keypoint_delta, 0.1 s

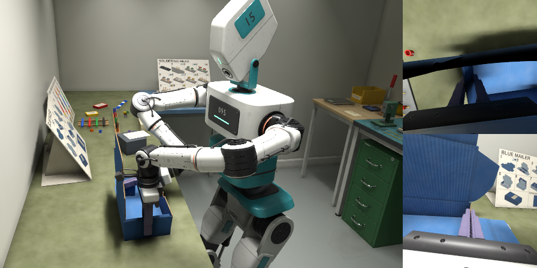R -240 686 1183, -93 33 -16, -18 -2 98, 2. L -131 713 952, -1 100 1, -31 -1 95, 24. Base. Camera 1564, 2 36 93, 100 -6 0

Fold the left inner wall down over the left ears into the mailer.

R497506501501507509503506501 L500500497510501477495500522 B500500500
